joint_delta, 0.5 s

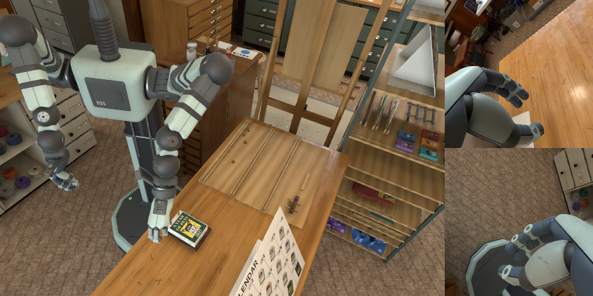R joints 147 -13 26 117 11 -31 113, 405 -45 263, 0 52 -86, 0 -86 -52, 14, tips 12 25 105, 20 52 105, 6 52 105, -8 34 55. L joints 145 41 20 112 31 7 -29, 534 293 302, 1 0 -100, -100 -4 -1, 31, tips 13 -17 104, 20 -62 105, 6 -61 105, -8 -34 55. Torso joints 821. Base. Camera 917 500 1048, -70 -7 -71, -15 99 4

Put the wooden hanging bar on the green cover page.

R500501499500500500499501m500500500r500500500 L615647336597526610480496t500497500i500502500m500502499r500500501 B500500500
